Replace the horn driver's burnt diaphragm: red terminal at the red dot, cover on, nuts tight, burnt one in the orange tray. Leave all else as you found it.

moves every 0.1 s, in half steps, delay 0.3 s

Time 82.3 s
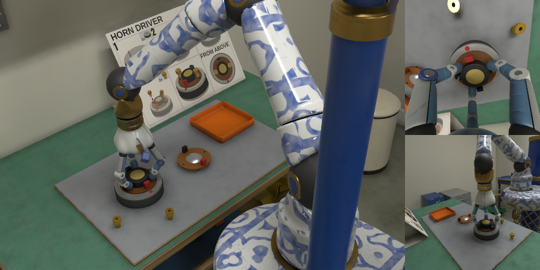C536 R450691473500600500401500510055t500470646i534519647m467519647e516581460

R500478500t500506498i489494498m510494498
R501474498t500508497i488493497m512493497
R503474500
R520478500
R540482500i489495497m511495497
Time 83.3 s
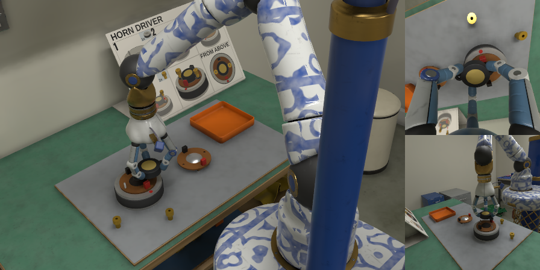C536 R461684473500600501401500510051t500472646i532518647m468518646e523574456

R580550497
R554558498
R533556499
R513544499
R504532501
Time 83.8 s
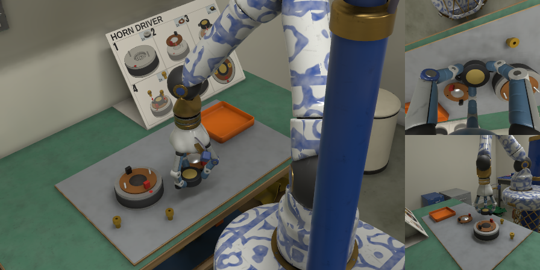C536 R484693472499600500401499510051t500472646i532518647m468518646e536569452

R502520501
R500510500
R500504500
hold
hold
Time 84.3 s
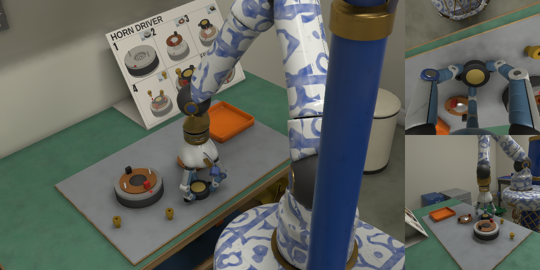C536 R487702472500600500401500510051t500472646i532518647m468518646e533574457

Rt500505499i492496498m508495498
R500498500500498500500t500502499i497499499m503498499
R500498500500496500500t500499500i501500500m499500500
R500498500t500499500i501501500m499501500
R500488500500500500500t500498500i501501500m499501500
R500476500500502500500t500498500i502501500m498501500
R498466499t500493500i505503500m495503500
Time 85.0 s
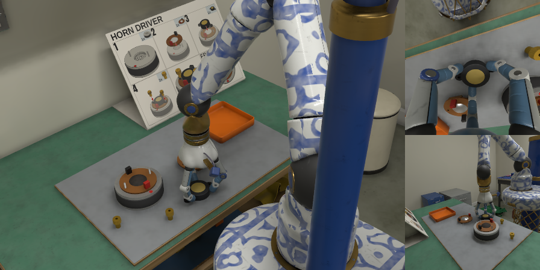C536 R487702472500600500400500509053t500471646i533518647m467518647e533574457

R494458501500496500500t500490500i504502500m496502500
R482446504498482499500i501501500m499501500e523486485
R465438507498468499500i498500500m502499500e518494493
R442444512500458500500i498499500m502499500e501506508
R418458517500452500500
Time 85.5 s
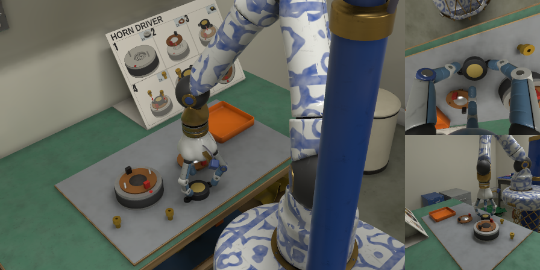C536 R486695472500600501400500508064t500464646i537521647m463521647e536570454

R403474520500450500500
R400486521500450500500
R401494519500450500500
R407500518499452502500
R418502517500462503500
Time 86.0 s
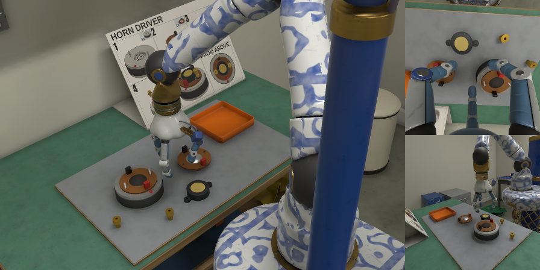C536 R469683475500600500404500471065t500460646i536520647m465520647e534573457

R435504514502472501500
R454506508502482501500
R471510506
R486508502502498501500
R494506501
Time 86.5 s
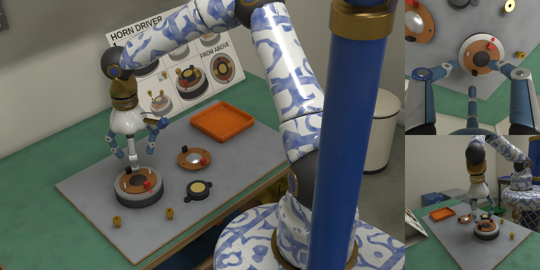C536 R447683480501600499422500437065t500460646i536520647m465520647e519586466

hold
R500502500
hold
hold
Rt500502500i497499500m503499500
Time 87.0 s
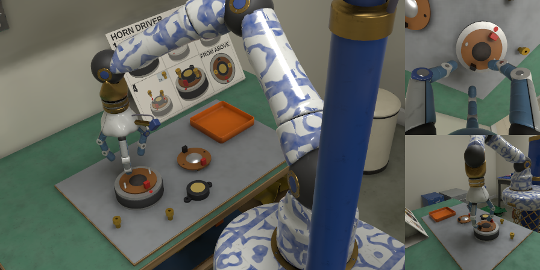C536 R443684481501600500424500434065t500460646i536520647m465520647e516589467

R500502500t500505500i495498500m504498500
R500504500m504498500
R500504500t500505500i496497500m504497500
R500504500t500505500i496497500m504497500
R500504500t500505500i496497500m504497500
R500506500t500505500i495498500m505498500
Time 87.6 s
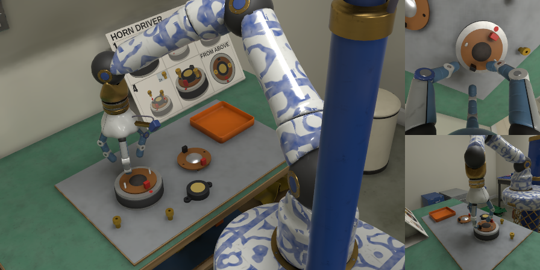C536 R442685481500600500424500435057t500464646i532518647m468518647e515589467

R500508500t500505500i495498500m505498500
R500510500t500504500i496498500m505498500
R500512500t500504500i496497500m504497500
R500512500t500504500i496497500m504497500
R500512500t500504500i496497500m504497500e502510507
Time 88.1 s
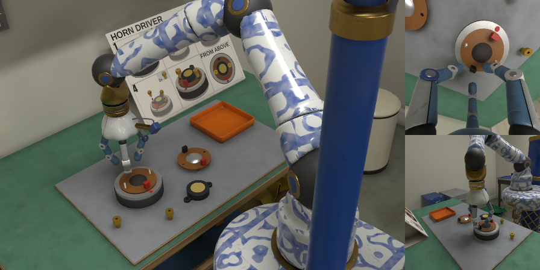C536 R442687481500600500424500435041t500472646i525515647m475515647e515590467

R501510498t500504500i495498500m505498500
R501508498t500504500i495498500m505498500
R500506500t500504500i495498500m505498500
R500506500t500504500i496497500m504497500
Rt500504500i496497500m504497500
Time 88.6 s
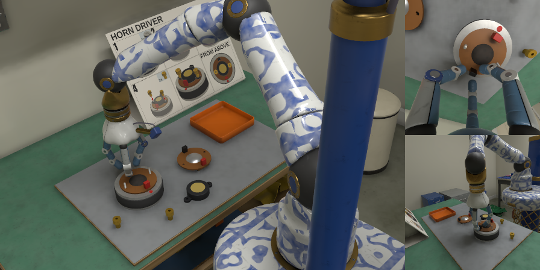C536 R443690481500600500424500435028t500478646i519511647m481511647e515592469

R500500500t500504500i495497500m505497500
Rt500505500i495497500m505497500
Rt500505500i495497500m505497500
Rt500505500i497498499m505497499
Rt500501500m503499499
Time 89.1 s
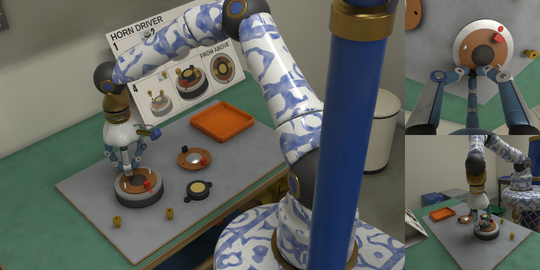C536 R442691481500600500424500435014t500484646i513507647m488507647e514592469

Rt500505497i491495495m509495495
Rt500510494i485492491m514492491
Rt500513493i482490489m517490489
Rt500512494m517491489
R500494500t500511494
R500482500
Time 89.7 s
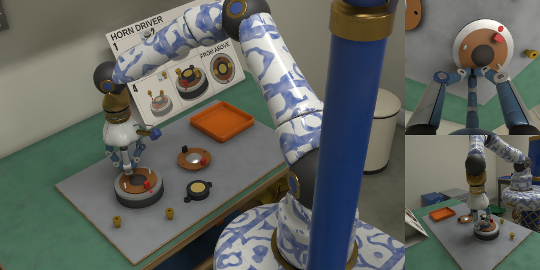C536 R442691481500600500424500435007t500488646i510505647m490505647e514592469

R500474500i483492490
R500472500
R503472502
R507470508
R518472523
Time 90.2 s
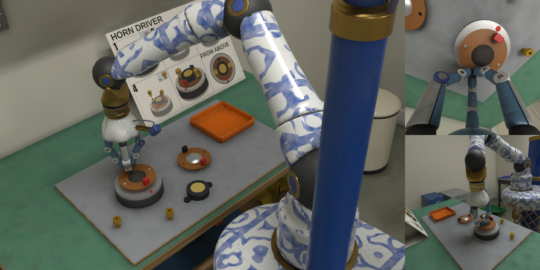C536 R442687481500600500424500434006t500489646i510505646m490505646e515591468

R534482542
R548492560
R560498574e547508520
R565500583e551514522
R567500584
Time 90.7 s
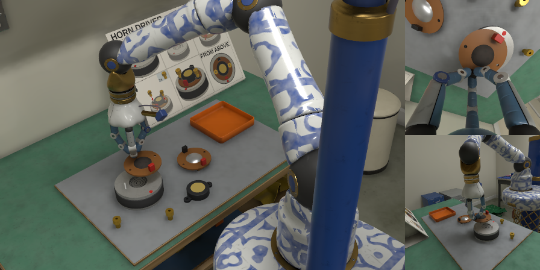C536 R448681487500600500424500435006t500489646i510505646m490505646e519588467

R567500584
R569500585
R570500587500500500500
R568500587
R566498586e530530520
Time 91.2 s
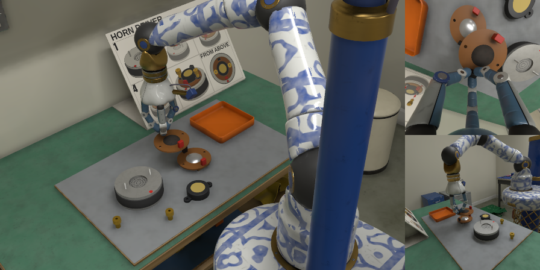C536 R465681509500600500424500434006t500489646i510505646m490505646e532591472

R567500584m517493489
R569500585
R565500583
R559508576
R548520560
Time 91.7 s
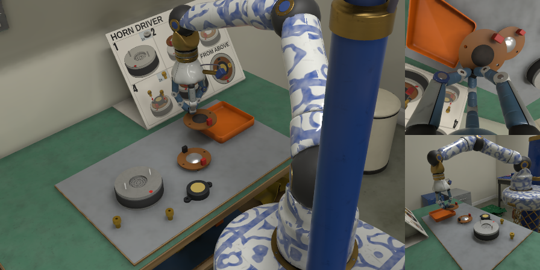C536 R483681532500600499425500434006t500489646i510505647m491505646e540598477

R532528541
R518528523
R507524510
R500516503
hold
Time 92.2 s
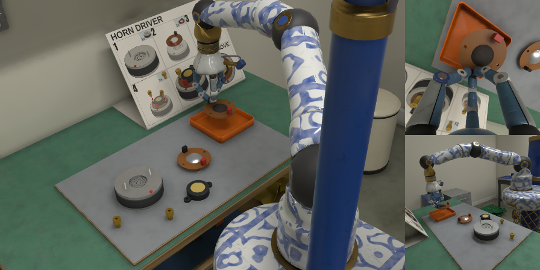C536 R496686548500600499425500434006t500489646i510505647m491505646e541608482

R500502500
hold
R500500500
hold
hold
R506504502
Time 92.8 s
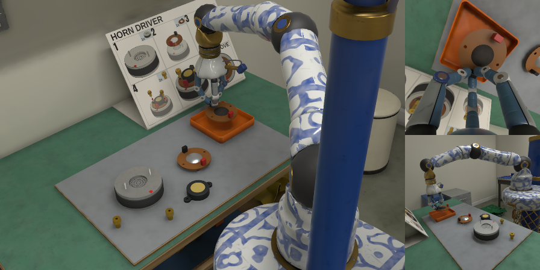C536 R497689549500600500424500434006t500489646i510505647m491505646e541610482

R513512502
R510524503
R504534501e509520504
R500536500i482492489m517493490
R500532500
R498524499
R498516499
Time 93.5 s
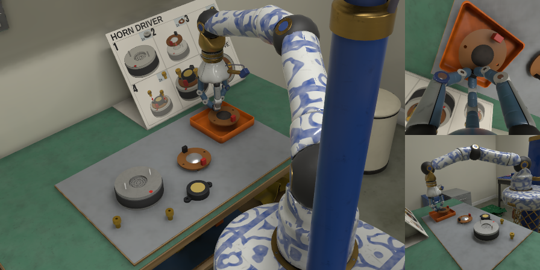C536 R498694549500600500425500434006t500489646i510505647m491505646e542612483

R501508498
hold
hold
hold
Rt500505497i491496495m509496495
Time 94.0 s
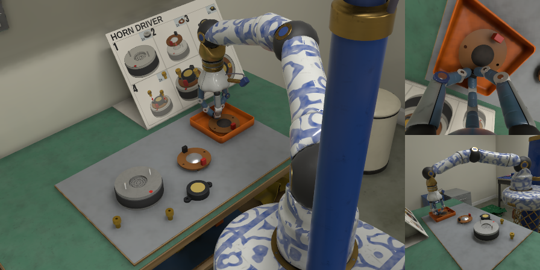C536 R498700549500600500425500434006t500489646i510505647m491505646e542615484

R500498500500502500500t500499500i499500500m501500500
R500498500500504500500i501500500m499500500
R500496500t500499500i501501500m499501500
R500488500t500498499i501501499m499501499
R500478500500496500500t500497499i502501499m498501499
R498468499t500491500i508505499m491505499
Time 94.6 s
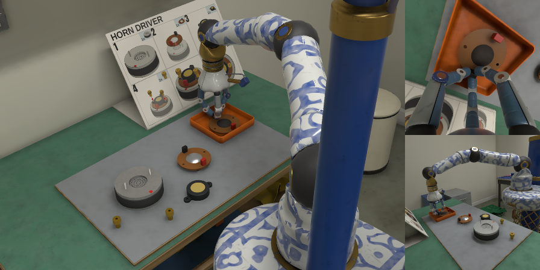C536 R499699549500600500423500436010t500487646i512506647m489506647e542615484

R496462495t500486501i512508500m488508500
R487464478t500489501i510506500
R478470459t500494501m494504501
R465482439
R456494425e509460482
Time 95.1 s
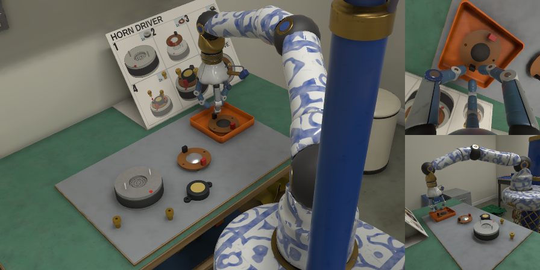C536 R498692548500600500424500435032t500476646i520512646m480512646e542612483

R450498416e506462482
R451500412499502502500
R450500413
R453500418
R459502430
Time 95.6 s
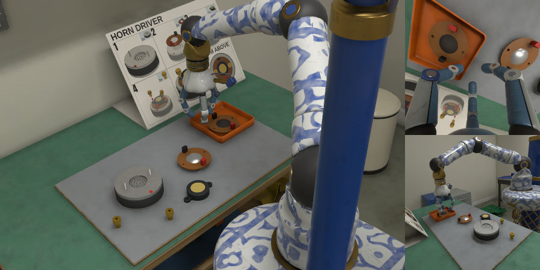C536 R487689530500600501424501435039t500472647i524514646m476514647e544600478

R469508447
R481514466
R489516482
R496514492
R498510496
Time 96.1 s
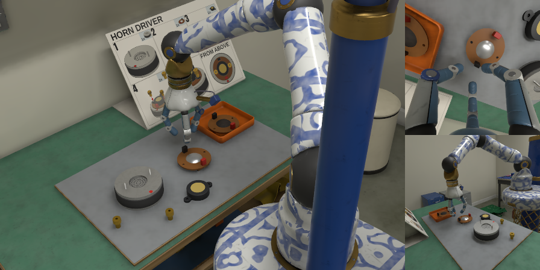C536 R476690512500600501424500435039t500472647i524514646m476514647e540592474

hold
hold
hold
R503508502t500505500i496498500m504497500
R504518501
R504526501500498500500t500505500m504497500e500518510
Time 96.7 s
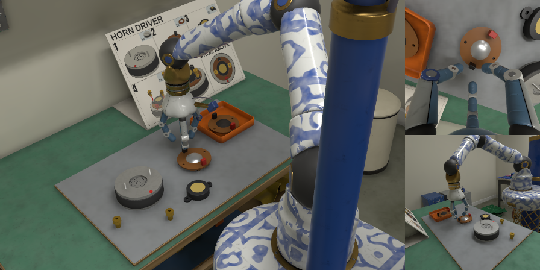C536 R476693510500600500424500435039t500472647i524514646m476514647e539593474

R503528500t500505500i496498500m505497500e500520510
R500524500t500505500m505498500
R500516500t500505500i496498500m505498500
R500508500t500505500i496498500m505497500
Rt500505500i496498500m505497500
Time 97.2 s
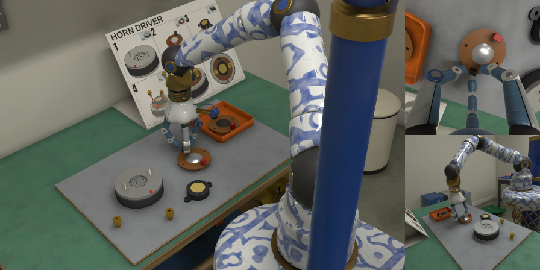C536 R476699510500600500425500434027t500479647i519511646m482510647e539596476

Rt500505500i496498500m505497500
Rt500505500i496498500m505497500
Rt500505500i496498500m505497500
Rt500505500i496497500m505497499
Rt500502499i499499499m503498498
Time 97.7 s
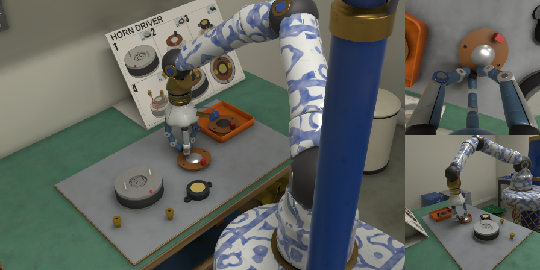C536 R476700510500600500425500434012t500487647i514508646m489507647e539597477

Rt500506497i493496496m509495495
Rt500510494i487493492m514492491
Rt500513493i484491490m517490489
R500492500t500512493
R500478500t500509494i487493492m514492491
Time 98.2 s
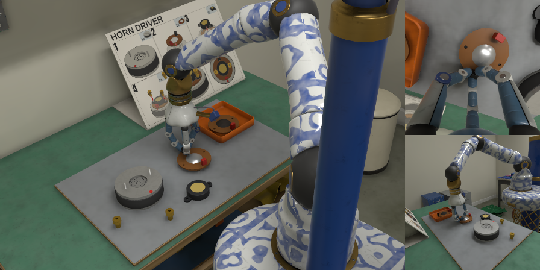C536 R476700510500600500424500434007t500490647i512507646m491505647e539597477

R495460494t500507496i489495494m511494493
R487444488498500499500
R472438474498502496500
R452440457t500508496i488495494m512494493
R434454444497502498500t500510495i487494493m514493492e461484486
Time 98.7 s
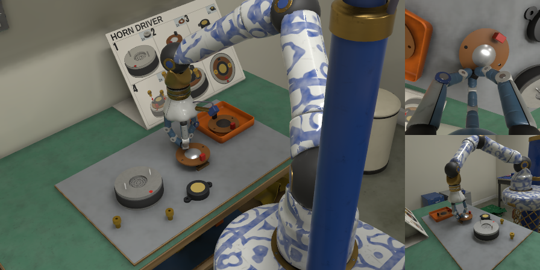C536 R475694509500600500424500434005t500491646i512506646m492505646e539595475

R424470434497500498500t500508496i489495494m512494493e452494492
R421486432495500496500
R419494431497502498500
R427500437497502498500
R440500446
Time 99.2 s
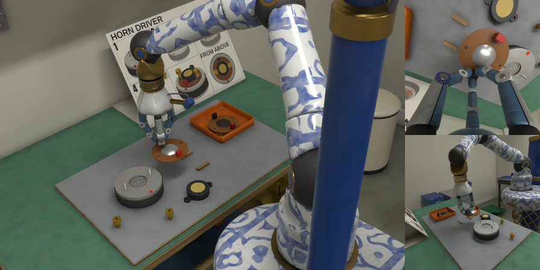C536 R460682496502600498424501435005t500491646i512506646m492505646e531589471

R454504461
R471510476
R487514488
R496512495499500502500
hold
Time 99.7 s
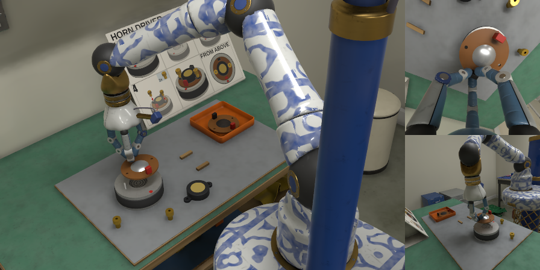C536 R444683482504600497423501436005t500491646i512506646m492505646e516590468

R502502501
hold
R500500500
hold
R500502500502500501500
R500508500506500505500
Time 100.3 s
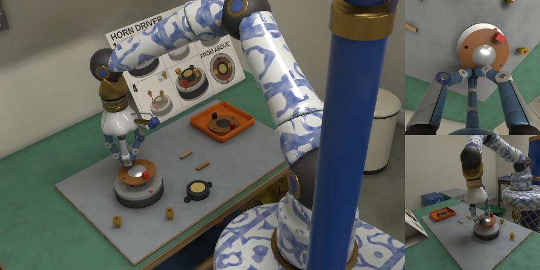C536 R443685481503600496423500436005t500491646i512506646m492505646e515591468

R498514499508500506500i488496494
R498516499
R500516500e502510507
R500516500
R500514500
R500514500
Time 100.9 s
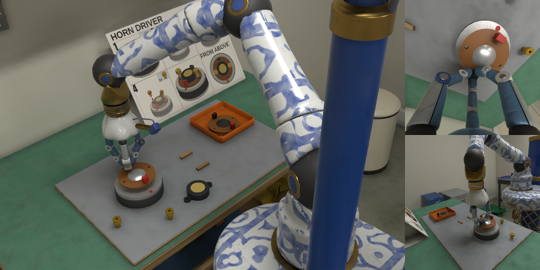C536 R443688481501600500423500436005t500491646i511507646m491505646e515590468

R500510500
hold
R500500500
hold
hold
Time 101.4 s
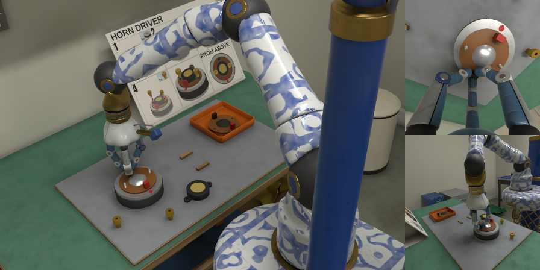C536 R443692481501600500423500436005t500491646i511507646m491505646e514593469

R500500500500502500500t500504498i494498497m506497497
Rt500501500i499500500m501500500
R500498500500504500500t500499500i501500500m499500500
R500496500t500498500i501501500m499501500
R500488500500500500500t500498499i501501499m498501499
R503478500500496500500t500497499i502502499m498501499
R508472499t500491500i508505500m492505500
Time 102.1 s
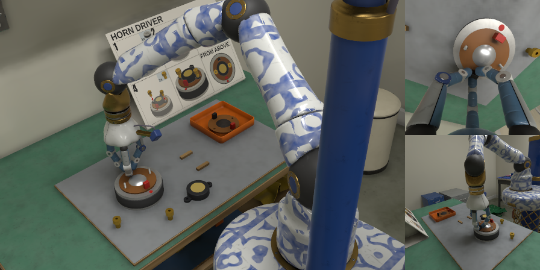C536 R443692481501600500422500437008t500490646i513507646m490506647e514593469

R518472496500504500500t500485501i512507501m487507500
R539482491500516500500t500482501i515509501m484509500
R559492487500528500500t500482500i516509500m483510500
R579496484500538500500t500482500i517509500m483510500
R591498480500546500500t500484500i514508500m486508500e560452472
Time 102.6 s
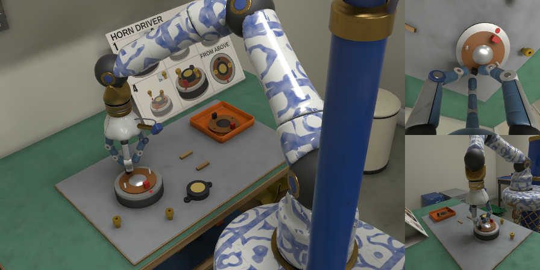C536 R444686481500600500422500437026t500480646i520512646m483510646e517589467

R600500479498550499500i508505500e561450465
R600502479498552499500i502502500m495503500e554452458
R594508480498550499500
R587518480498546499500
R568528485498538499500
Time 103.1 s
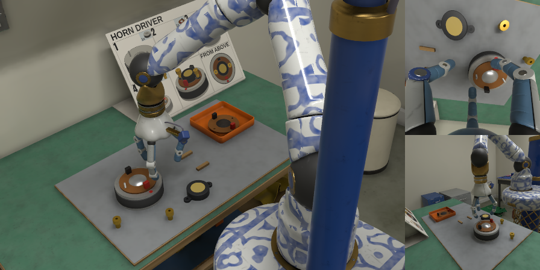C536 R465685476500600501405500469076t500454647i541524647m461522646e531576460

R544536490498530499500
R525534496498518499500
R511526498
R503516500
R500510500
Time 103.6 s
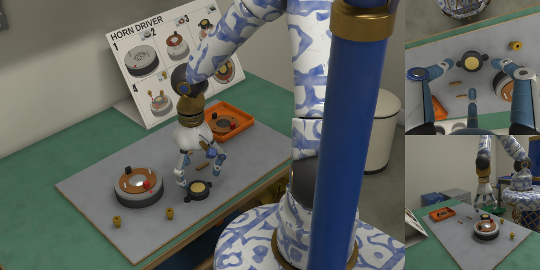C536 R485691472500600500400500507079t500452646i541524647m459524646e538569452

R500504500500502500500
hold
hold
R498506499500498500500t500503500i498498500m502499500
R498514499500496500500t500505500i496497500m504498500
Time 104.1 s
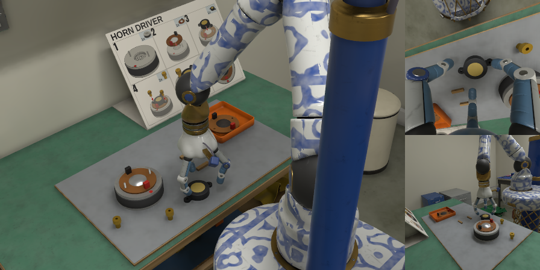C536 R487695472500600500401500511079t500452646i541524647m459524646e537571454

R500522500t500505500i496497500
R502528501501498498500t500505500i496498500m504498500
R500528500t500505500i496498500m504498500
R500522500t500505500i496498500m504498500
R500512500t500505500i496497500m504497500
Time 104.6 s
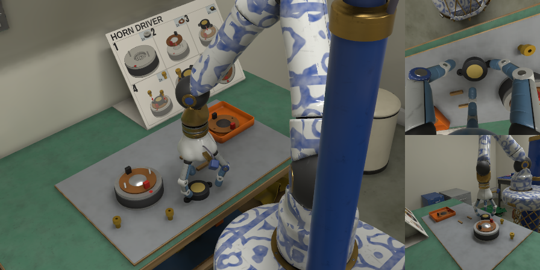C536 R487698472500600500400500509072t500457647i538522647m462522646e535572456

R500504500t500505500i496497500m504497500
Rt500505500i496497500m504497500
Rt500505500i499500500m500501500
Rt500505500i500501500m500501500
Rt500505500
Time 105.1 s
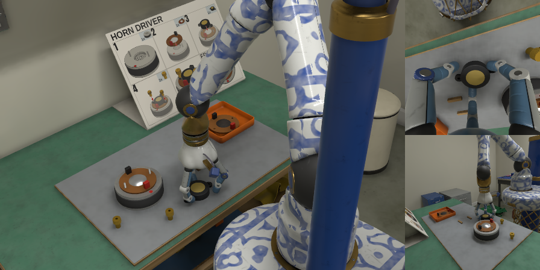C536 R486703472501600500400501509059t500464647i533519647m467519647e533575458

Rt500505500
Rt500502500
Rt500502499i494497499m505497499
Rt500505498i490494497m510494497
Rt500508497i487492496m513492496
R499500502
Ri488494497m511494497
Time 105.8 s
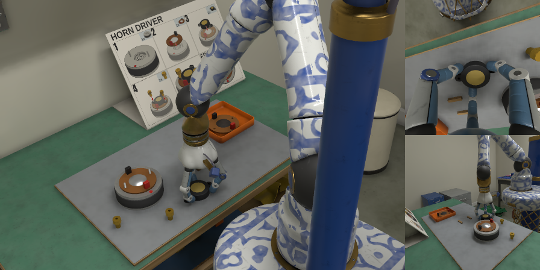C536 R487703472501600500400501509053t500472647i532519647m467519647e533574458

hold
hold
R500488500
R498472499
R491456498
R483444500e521480478
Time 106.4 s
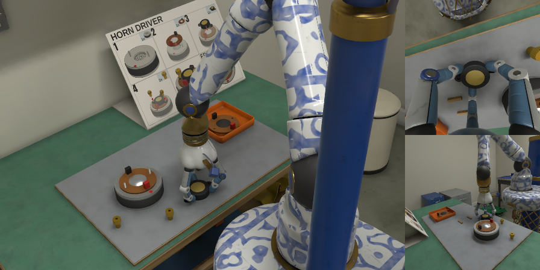C536 R486703472501600500400501509051t500472646i532518646m468518646e532575458

R462438502499502502500
R440438503
R422452502500502500500
R409466502
R406480503500502500500
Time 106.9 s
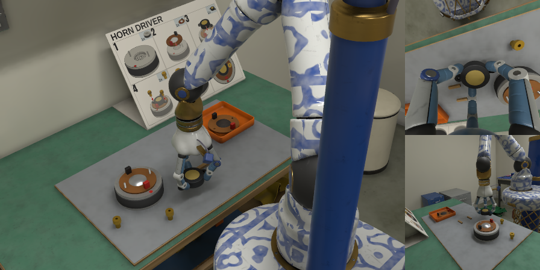C536 R482691472500600500400500509051t500472646i532518646m468518646e536570453

R410490504500504500500
R424498501
R440504500
R462508502
R480512500
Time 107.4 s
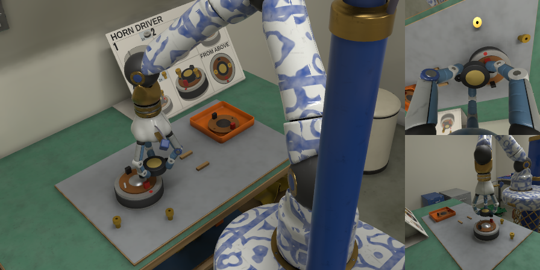C536 R459683473501600500401501511051t500472646i532518646m468518646e524574456

R493512500
R499508502
hold
R500500500
hold
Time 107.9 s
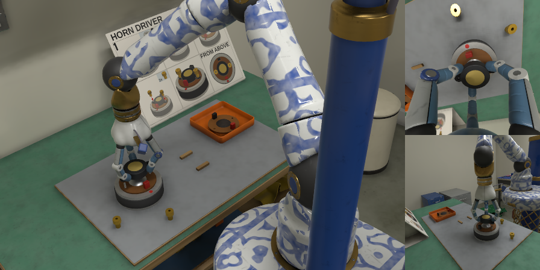C536 R450685473501600500401501512051t500472646i532518646m468518646e517579458

hold
R501504498499502502500
R501510498
R502514501
R500514500
R501514498
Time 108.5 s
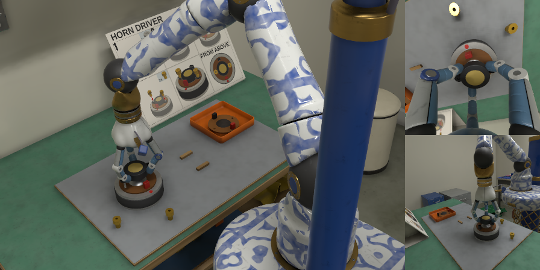C536 R450686473500600500401500513051t500472646i532518646m468518646e517579458

R501514498
R500514500t500508497m512495497
R500514500e498510509
R500508500
hold
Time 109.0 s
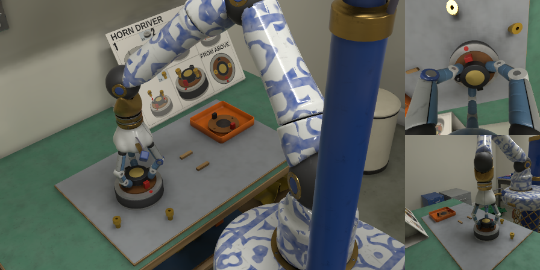C536 R450690473500600500401500513051t500472646i531518646m468518646e516581460

hold
Rt500504499i494497499m506497499
R500500500500498500500t500501500i499500500m501500500
R500500500500496500500t500499500i501500500m499500500
R500498500t500498500i501501500m499501500
R500488500500500500500t500498500i502501500m499501500
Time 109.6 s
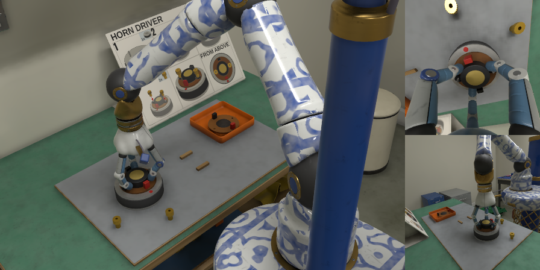C536 R450692473500600500401500513052t500472646i532518647m468519646e516582461

R501476498t500497500i502501500m498502500
R507472490500492500500t500491500i505503500m495503500
R517474480500474500500t500491500i503502500m496502500
R533484462500442500500t500493500i500501500m498501500
R545494446500410500500i498499500m501499500e541482498
